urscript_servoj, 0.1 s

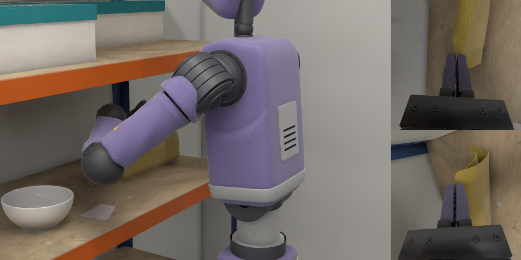R joints 16 43 -4 119 16 -84 120, 416 -310 918, 67 -31 -67, -70 6 -72, 1. L joints 47 32 -55 110 -139 48 -48, 423 -26 918, 54 -65 -53, -68 4 -74, 2. Torso joints 341. Camera -551 1138 1289, 52 -83 -22, -85 -53 0
servoj([0.2733, 0.7522, -0.0761, 2.0842, 0.2717, -1.4620, 2.0869]) # right
rq_move(250) # right
servoj([0.8146, 0.5499, -0.9610, 1.9185, -2.4184, 0.8465, -0.8306]) # left
rq_move(248) # left
set_torso([0.341])

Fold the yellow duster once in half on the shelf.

servoj([0.1750, 0.7970, -0.0608, 2.0966, 0.3701, -1.4955, 2.0747]) # right
rq_move(243) # right
servoj([0.7551, 0.5518, -0.9826, 1.9578, -2.4214, 0.9407, -0.7405]) # left
rq_move(241) # left
